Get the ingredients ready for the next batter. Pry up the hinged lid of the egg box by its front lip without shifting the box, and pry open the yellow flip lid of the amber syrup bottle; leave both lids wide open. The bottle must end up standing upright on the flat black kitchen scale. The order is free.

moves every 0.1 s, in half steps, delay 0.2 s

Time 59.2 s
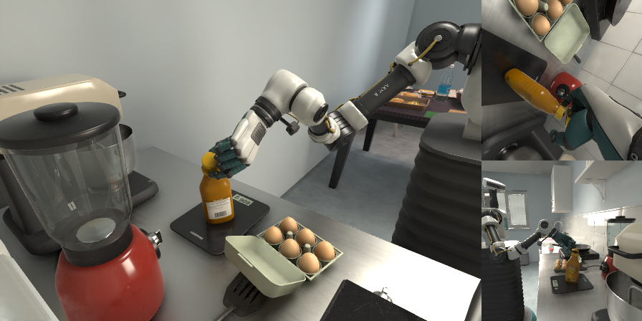C528 R482575392413546518502540408032t515516624i515582624m507544574r490541566l479539559e569583452

R504478486i501501501
R504476486i500496500
R507476484i499493500
R510480481
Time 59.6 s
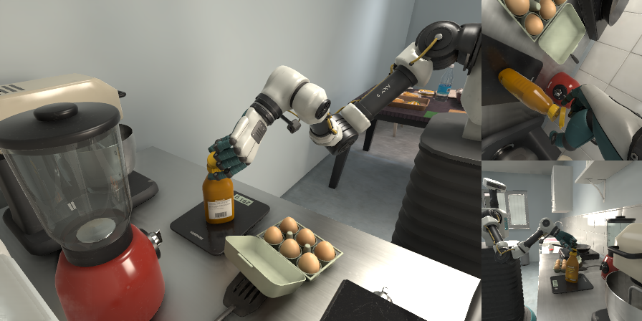C528 R482573389413546518503540409036t515514624i516586625m507544574r490541566l479539559e568583446

R509482479
R508486477
R505488481i500499500
hold
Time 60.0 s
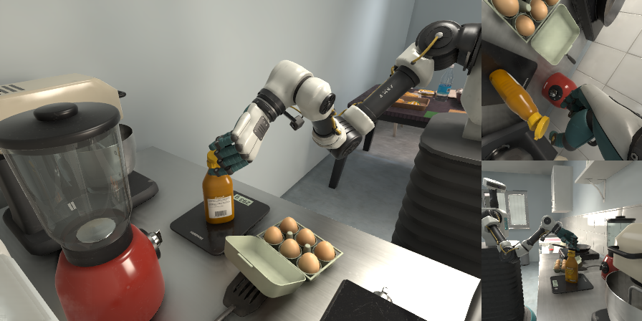C528 R483569385413546518503541409032t515514624i515580625m507544574r490541566l479539559e569583439

hold
hold
hold
hold
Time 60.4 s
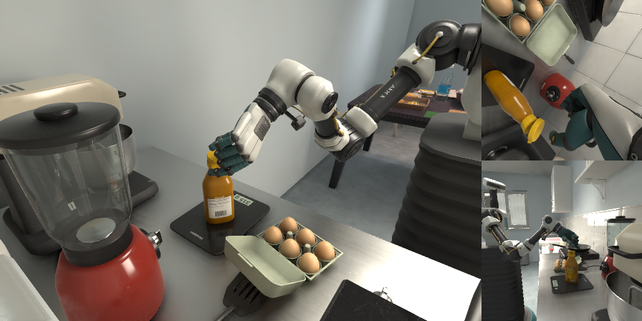C528 R484569383413546518503541409032t515515624i515579625m507544574r490541566l479539559e569583435

hold
R505496501
hold
hold
